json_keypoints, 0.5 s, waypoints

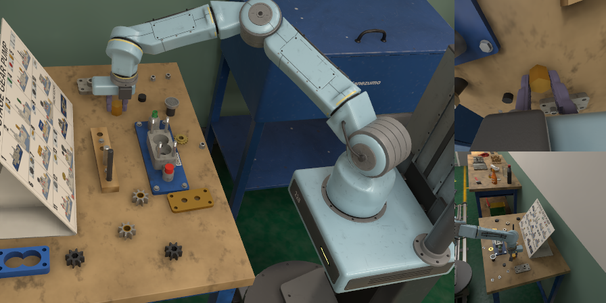R 574 -382 23, 0 0 -100, 100 -6 0, 28. Camera 821 788 1071, -32 -65 -69, -94 28 17
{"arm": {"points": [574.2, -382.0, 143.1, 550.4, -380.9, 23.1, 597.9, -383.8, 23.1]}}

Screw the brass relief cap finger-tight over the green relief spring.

{"arm": {"points": [543.0, -356.1, 218.4, 533.9, -359.9, 98.4, 552.4, -352.3, 98.4]}}
